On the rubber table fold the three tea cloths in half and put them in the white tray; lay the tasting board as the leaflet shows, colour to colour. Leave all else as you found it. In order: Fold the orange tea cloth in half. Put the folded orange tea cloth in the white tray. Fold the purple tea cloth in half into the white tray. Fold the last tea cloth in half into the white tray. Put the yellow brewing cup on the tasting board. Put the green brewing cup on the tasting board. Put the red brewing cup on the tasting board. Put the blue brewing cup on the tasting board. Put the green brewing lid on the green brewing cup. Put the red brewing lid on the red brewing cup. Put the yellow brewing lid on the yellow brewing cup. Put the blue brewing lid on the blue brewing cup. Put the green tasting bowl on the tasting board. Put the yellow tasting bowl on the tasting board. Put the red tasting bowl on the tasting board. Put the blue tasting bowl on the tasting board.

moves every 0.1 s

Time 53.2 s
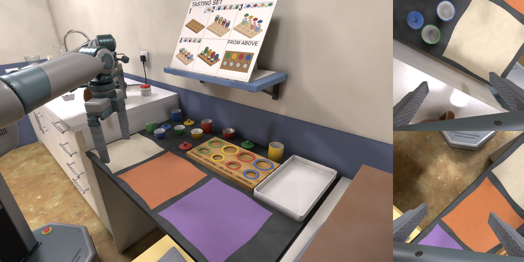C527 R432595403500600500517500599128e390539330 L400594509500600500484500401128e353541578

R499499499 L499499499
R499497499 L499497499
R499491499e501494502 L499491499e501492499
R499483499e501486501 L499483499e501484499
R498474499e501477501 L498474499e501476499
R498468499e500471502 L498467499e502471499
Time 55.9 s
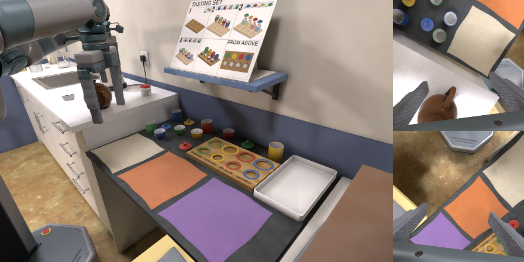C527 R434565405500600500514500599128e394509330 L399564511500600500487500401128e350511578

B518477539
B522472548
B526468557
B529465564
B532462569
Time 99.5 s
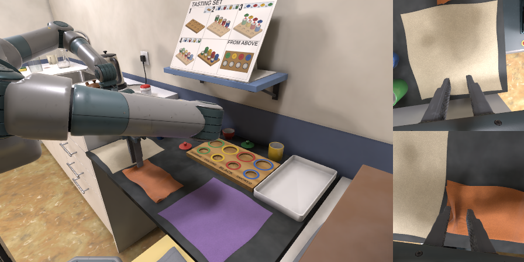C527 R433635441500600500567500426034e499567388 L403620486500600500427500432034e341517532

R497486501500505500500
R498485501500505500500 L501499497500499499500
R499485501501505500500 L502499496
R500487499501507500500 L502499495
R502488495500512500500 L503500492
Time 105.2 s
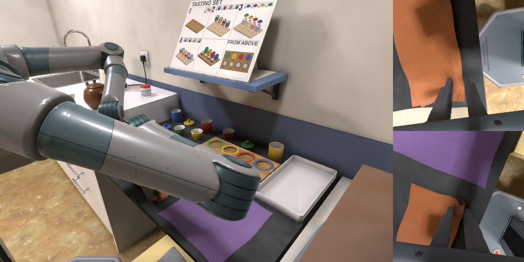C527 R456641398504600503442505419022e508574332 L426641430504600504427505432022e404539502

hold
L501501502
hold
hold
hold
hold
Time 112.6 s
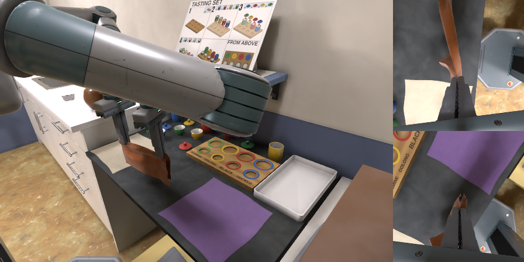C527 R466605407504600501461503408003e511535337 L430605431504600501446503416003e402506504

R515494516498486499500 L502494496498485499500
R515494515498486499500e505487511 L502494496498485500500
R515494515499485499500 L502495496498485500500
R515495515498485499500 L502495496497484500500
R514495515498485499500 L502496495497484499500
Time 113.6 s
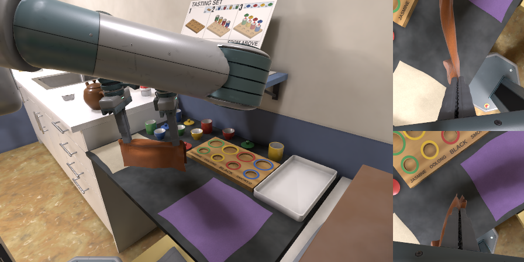C527 R477602420507600500501500400003e513528346 L433602427507600498486499401003e401510505

R509496521501482496500 L504497496498481498500
R507496522501482496500 L504497496499481498500
R505497523500482497500 L505497496499481498500
R504497524500482497500 L506497495499481498500
R503497525501482497500 L506497496498481498500
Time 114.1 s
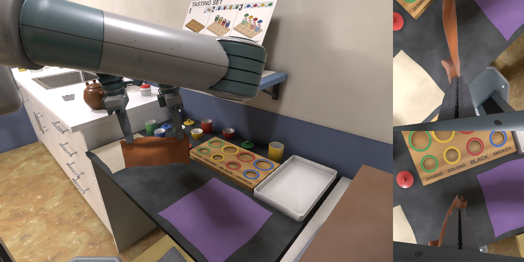C527 R480601429511599503528500404003e513526353 L436601425511599499516497401003e401513504

R502497526501482496500 L507497495498481498500
R501497526501482497500e498493521 L507498496498482497500
R500497526501482497500 L507498496499482497500
R499497525501483497500 L507498496499483497500
R498498523501485497500 L507498496498484498500
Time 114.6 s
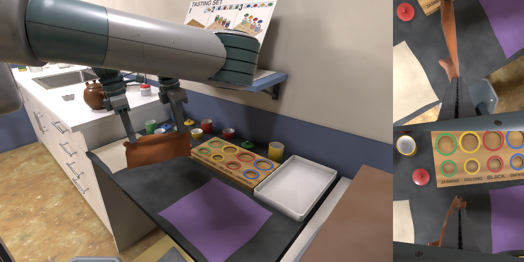C527 R481600439513599506549499413003e512524361 L439600424514599499538494408003e402517502

R498498521501487497500 L506498496498486499500
R498498518500489498500 L505499497499488499500e502503498
R498498515500491498500 L504499497499490499500
R498498511500493499500 L502499498500493499500
R499499508501495499500 L501499498500495499500
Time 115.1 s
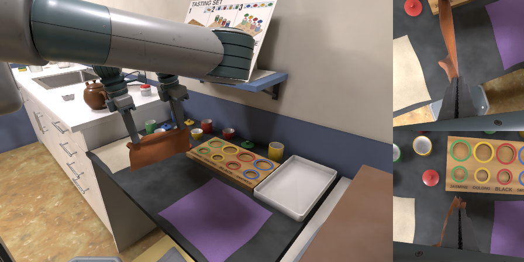C527 R480600446515599509562498422003e511523367 L442600423516599500553492416003e403519501

hold
R499499502501498499500
hold
hold
hold
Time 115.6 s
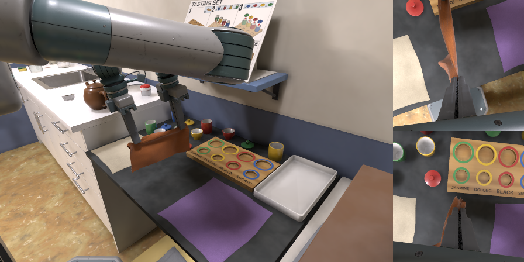C527 R480600447515598510564498424003e511523367 L442600423517599501555492417003e403519501

B502499497
B508492486
B518482469
L502500497500500501500 B528472453
B535465442
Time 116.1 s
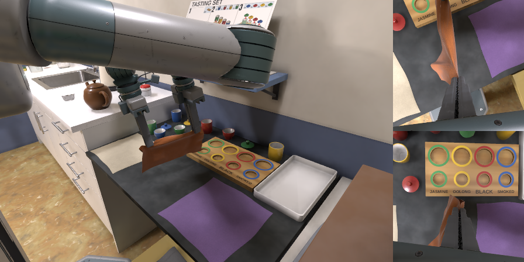C527 R494599437517598508558497418003e519523354 L455600416518598499547491412003e424519496

B538462437
B536464439
B531469447
B523477460
B513487476
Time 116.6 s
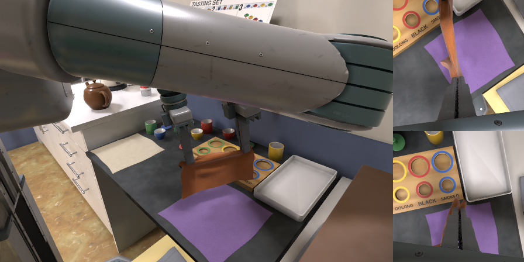C527 R533600401517598506539499408003e538523318 L491600389516599496528492404003e474519476

hold
hold
hold
hold
hold
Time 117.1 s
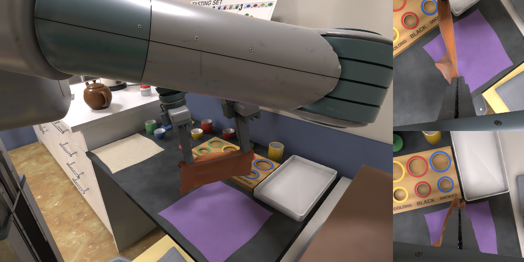C527 R532600401517598505538498408003e538523316 L490600390517599496527491404003e476519475

L500500498
hold
hold
hold
hold
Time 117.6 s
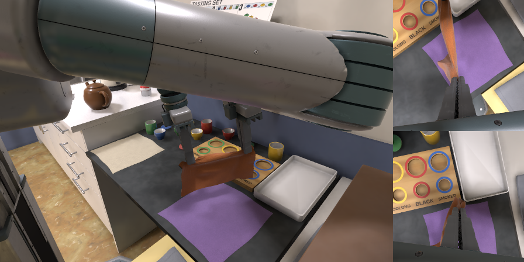C527 R533600401517598505538498408003e538523315 L490600389516599496527491404003e477519475

hold
hold
R499499500 L499499500500500500500
hold
hold
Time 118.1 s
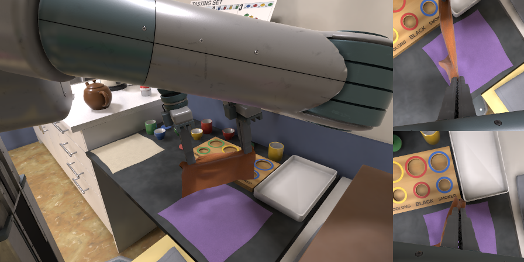C527 R533600401517598505538498408003e538523315 L490600389516599496528491404003e476519475

hold
hold
hold
hold
hold
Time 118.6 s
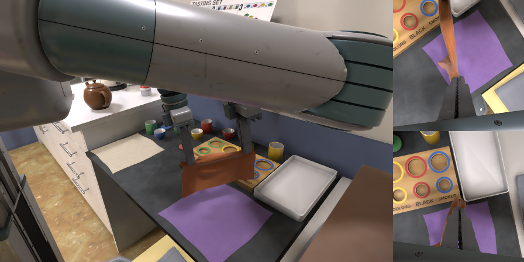C527 R533600401517598505538498408003e538523315 L490600389516599496527491404003e476519475

hold
hold
hold
hold
hold
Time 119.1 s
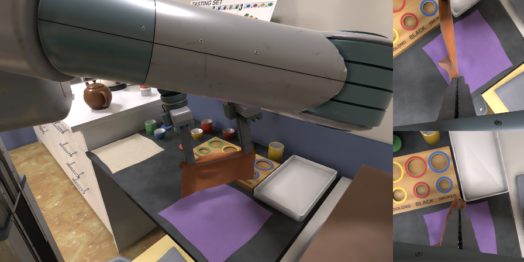C527 R533600401517598505538498408003e538523315 L490600389516599496527491404003e476519475

hold
hold
hold
hold
hold
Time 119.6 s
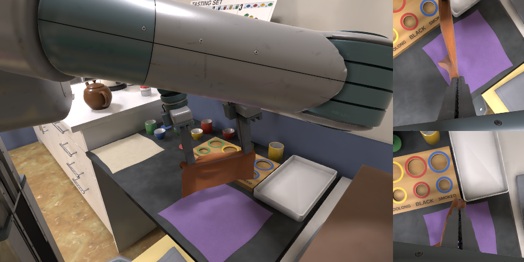C527 R533600401517598505538498408003e538523315 L490600389516599496527491404003e476519475

R503499501501499500500 L502499500
R507499502501498500500 L506499500499498499500
R514499503502497499500 L513500499498497499500
R519500504503496499500 L519500499497496498500
R524500506504496499500 L525500499497495498500
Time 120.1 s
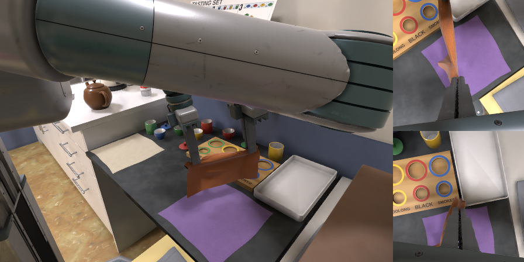C527 R537600402517598507541500409003e538522314 L494600389518598495530490405003e476520475

R527500507504495499500 L528500500497494497500
R529500509504495499500 L530501500497494497500
R530500510504495499500 L530501501496494497500
R529500511505495499500 L530501502496494497500e497503505
R529501512505495498500 L530501504496494497500e497502505
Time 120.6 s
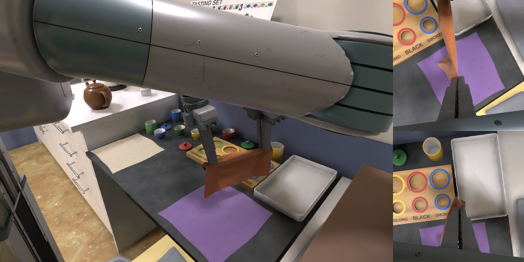C527 R549601405516598514548505412003e538522312 L508601389522597492537484409003e475521476

R528501514505494498500 L531501505496493497500e497502505
R527501516505494498500 L531501506496493497500e497503504
R526500519504494499500 L530501506496493497500
R525500520504494499500 L530501507496493496500
R524501522504493498500 L531501508497492496500
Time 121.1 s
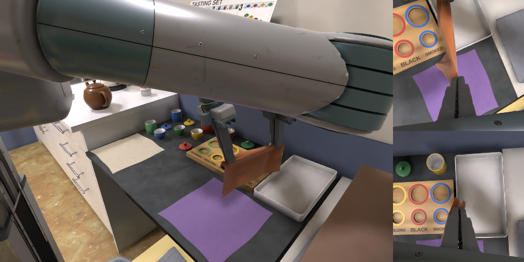C527 R560602412515597521555509417003e538523314 L521602392527596489545478414003e475522477

R524501522504493498500 L531501509497492496500
R525502522503492498500 L531502510497491496500
R525502523503492498500 L532503511497491495500e498506501
R525502524503492498500 L532503512497491495500e498505501
R525502525503492498500 L532502513497491495500e499504500
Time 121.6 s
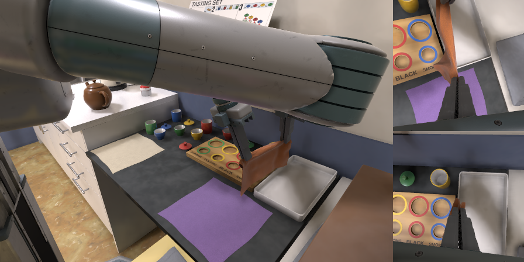C527 R570603420514596526563512423003e538524321 L533603395533594490553472420003e474524478

R525502525503492498500 L533502514497491495500
R525503525503492499500 L533503515497491495500
R524503524503493498500 L531503514497491495500
R522503523503494499500 L528503514497492496500
R518502520502494498500 L523503512497493496500
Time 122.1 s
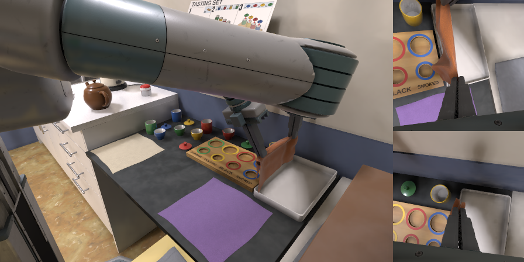C527 R580605430512594531571514431003e537526332 L546604401540591491560466428003e473527477

R515501516502495498500 L519502510498494497500
R511500513 L514501508
R508500509501498499500 L510500505499497498500e501500498
L505500503
R502499503
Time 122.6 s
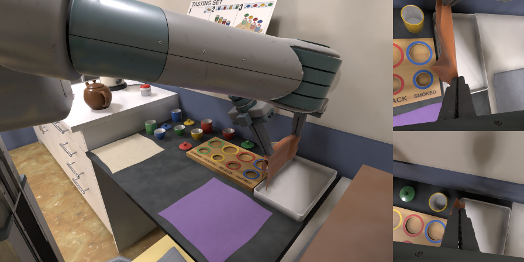C527 R585605435511594533574514435003e535526339 L552605404544590492563463432003e473528477

hold
R499499501
hold
hold
hold
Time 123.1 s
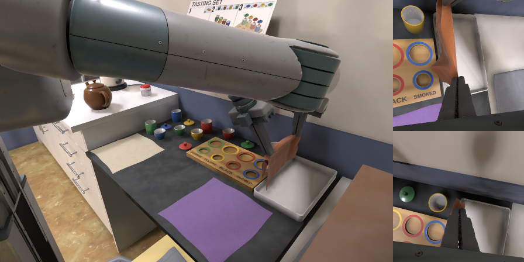C527 R585605435511594533575514435003e535527340 L553605405544589492563463432003e473528477

hold
hold
hold
R498501500 L499501499
R499504500 L499504498
R500509498500500499500 L500509497499500500500
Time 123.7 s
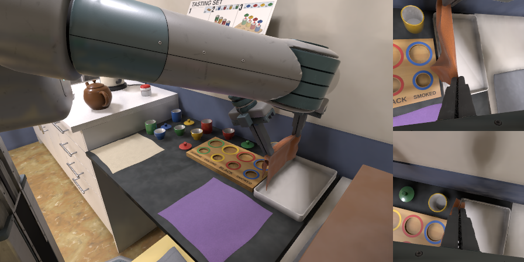C527 R585606435511594533575514435003e535527340 L553606405544589492563463432003e473528477

R501513497 L501513496
R503515495 L503515494
R505515494499500499500 L504516492499500499500
R507513491499500498500 L506514491
R509511490 L508512489498500499500
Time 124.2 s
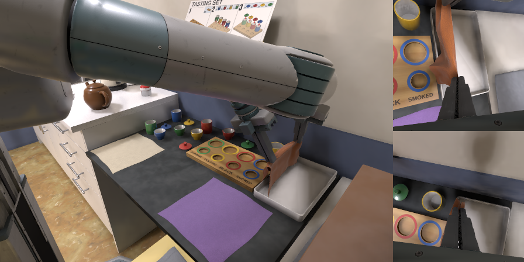C527 R587612433512594532575513435003e534530341 L555612403544589491563462433003e473532474

R511510487500500498500 L510510486498500499500
R512509485500500498500 L511509484
R512509485500500497500 L512509484499500499500
R512509485 L511509484499500499500e506506480
R512510486500501497500 L511510485e505506480
